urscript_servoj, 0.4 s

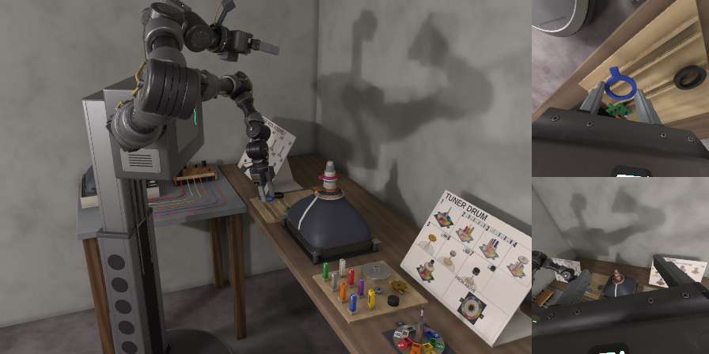R joints 122 49 -45 140 -71 6 -29, 385 -123 1496, 61 74 -29, 78 -61 8, 110. L joints 64 77 -117 119 -27 -29 89, 318 436 821, 22 -10 -97, 41 91 0, 52. Torso joints 829. Base. Camera 599 -1378 1650, -15 92 -37, 99 15 -1
servoj([2.1292, 0.8600, -0.7791, 2.4445, -1.2328, 0.1104, -0.5050]) # right
rq_move(0) # right
servoj([1.1181, 1.3479, -2.0493, 2.0784, -0.4730, -0.5027, 1.5575]) # left
rq_move(133) # left
set_torso([0.829])
set_base([0.000, 0.000, 0.0000])

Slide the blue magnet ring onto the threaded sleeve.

servoj([2.1297, 0.8613, -0.7783, 2.4462, -1.2326, 0.1115, -0.5036]) # right
servoj([1.4031, 1.2557, -1.9608, 2.2221, -0.9643, -0.4629, 2.0624]) # left
rq_move(156) # left
set_base([0.000, 0.000, -0.0001])
